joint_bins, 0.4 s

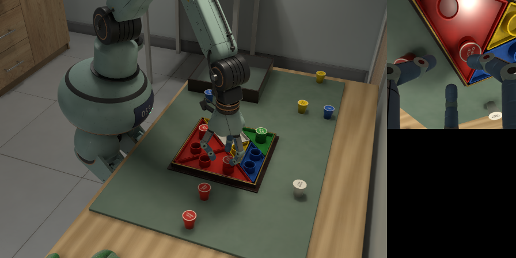R joints 31 29 99 7 44 -66, 419 -261 101, -1 0 -100, 86 51 -1, 46, tips 0 -31 146, 27 15 146, -27 15 146. Torso joints 239. Base. Camera 675 -1141 857, -29 75 -59, 93 37 0

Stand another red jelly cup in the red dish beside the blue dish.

156 149 109 137 129 93 83 128 128 128 128 128 128 128 128 128 128 128 128 128
